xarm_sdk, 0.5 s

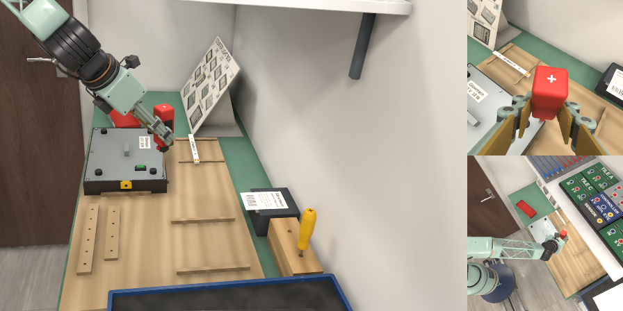R 896 -168 207, 56 32 -76, 50 -87 0, 41. Base. Camera 834 -1203 739, 22 84 -49, 98 -19 10
arm.set_servo_cartesian([896.3, -167.6, 206.7, -179.7, -40.3, 29.6])
arm.set_gripper_position(200)
base.move(0.0, 0.0, 0.0)

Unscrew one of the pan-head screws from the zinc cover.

arm.set_servo_cartesian([896.3, -167.5, 199.7, -180.0, -39.3, 29.9])
arm.set_gripper_position(153)
base.move(0.0, 0.1, 0.0)
